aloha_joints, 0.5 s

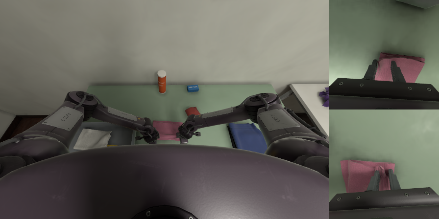R joints 59 27 -124 91 -37 -33 54, 319 -121 28, 10 1 -99, -99 -7 -10, 22. L joints 60 19 -127 91 -38 -41 70, 318 79 32, 21 1 -98, 98 6 21, 34. Torso joints 931. Base. Head 0 62. Camera 120 0 843, 47 0 -88, 0 -100 0
[1.041, 0.332, -2.215, 1.589, -0.655, -0.712, 1.217, 0.31, 1.037, 0.476, -2.170, 1.595, -0.645, -0.576, 0.947, 0.20, 0.931, 0.000, 0.000, 0.000, 0.001, 1.082]

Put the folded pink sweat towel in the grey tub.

[1.057, 0.348, -2.194, 1.628, -0.694, -0.724, 1.237, 0.31, 1.062, 0.510, -2.169, 1.693, -0.645, -0.670, 0.966, 0.20, 0.931, 0.000, 0.000, 0.000, 0.000, 1.082]
